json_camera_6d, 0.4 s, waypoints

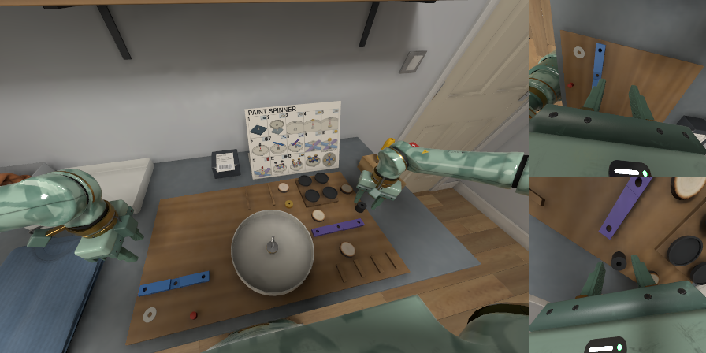R 361 93 632, 0 69 72, -88 -34 32, 47. L -319 172 432, 1 68 73, -20 -72 67, 42. Base. Head -12 47. Camera 603, 0 -68 -73
{"right": {"position": [0.361, 0.093, 0.632], "rotation": [-0.467, 0.639, -0.611, -0.884, -0.341, 0.320], "gripper": 0.047}, "left": {"position": [-0.319, 0.172, 0.432], "rotation": [-0.980, 0.150, -0.128, -0.197, -0.718, 0.667], "gripper": 0.042}, "base": [0.000, 0.000, 0.000], "head": [-0.204, 0.822]}

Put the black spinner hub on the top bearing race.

{"right": {"position": [0.370, 0.094, 0.640], "rotation": [-0.470, 0.641, -0.607, -0.883, -0.342, 0.322], "gripper": 0.047}, "left": {"position": [-0.320, 0.173, 0.432], "rotation": [-0.980, 0.150, -0.128, -0.197, -0.718, 0.668], "gripper": 0.042}, "base": [0.000, 0.000, 0.000], "head": [-0.203, 0.822]}
